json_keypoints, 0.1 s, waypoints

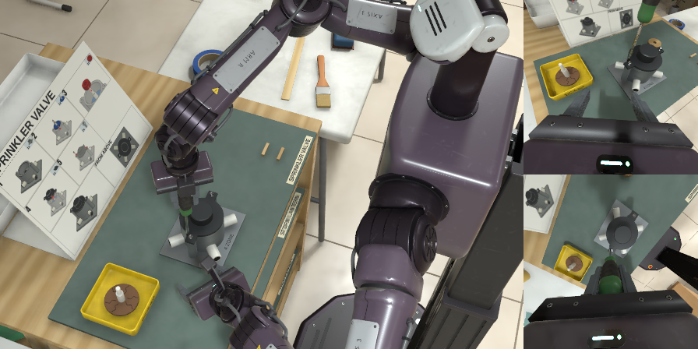R 493 116 249, 2 0 -100, -80 -60 -2, 29. L 423 218 131, 63 -43 -65, -57 -82 0, 76. Base. Camera 91 801 1434, 19 -55 -81, -94 -35 1
{"right": {"points": [490.7, 115.8, 368.6, 512.3, 131.0, 248.9, 473.2, 101.6, 248.2]}, "left": {"points": [347.2, 269.4, 208.2, 395.7, 178.3, 130.5, 449.9, 257.0, 130.8]}, "base": [0.0, 0.0, 0.000]}

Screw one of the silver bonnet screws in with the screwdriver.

{"right": {"points": [490.2, 115.2, 366.6, 500.7, 116.7, 246.6, 480.7, 112.8, 246.5]}, "left": {"points": [346.5, 269.3, 207.4, 395.6, 178.0, 130.3, 449.8, 256.8, 130.9]}, "base": [-0.3, -0.4, 0.000]}
